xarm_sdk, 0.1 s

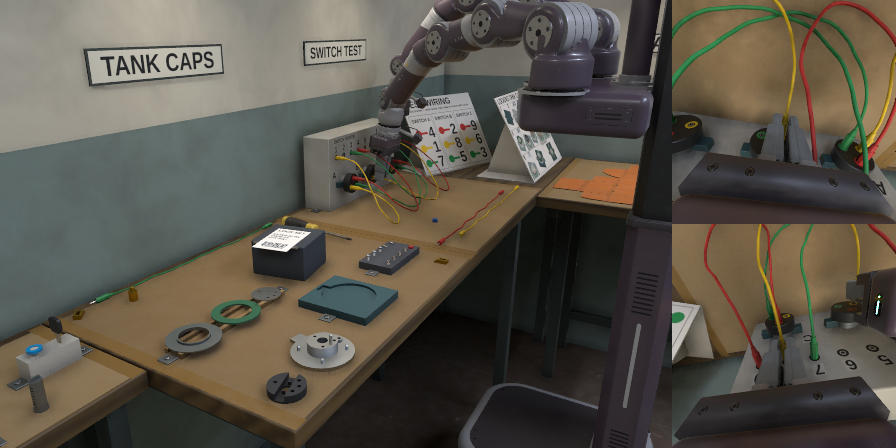R 607 -206 157, 16 0 -99, 0 100 0, 10. L 572 -72 73, 16 0 -99, 0 100 0, 9. Base. Camera -175 1333 468, 51 -80 -32, -84 -54 -2
right.set_servo_cartesian([607.3, -206.2, 157.3, 179.8, 9.2, -179.9])
right.set_gripper_position(86)
left.set_servo_cartesian([572.0, -72.4, 72.9, 179.8, 9.2, -179.9])
left.set_gripper_position(84)
base.move(0.0, 0.0, 0.0)

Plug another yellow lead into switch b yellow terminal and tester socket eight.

right.set_servo_cartesian([621.9, -205.9, 158.0, 179.9, 9.6, -179.9])
right.set_gripper_position(0)
left.set_servo_cartesian([586.6, -72.0, 73.7, 179.9, 9.7, -179.7])
left.set_gripper_position(2)
base.move(-0.6, 0.0, 0.0)
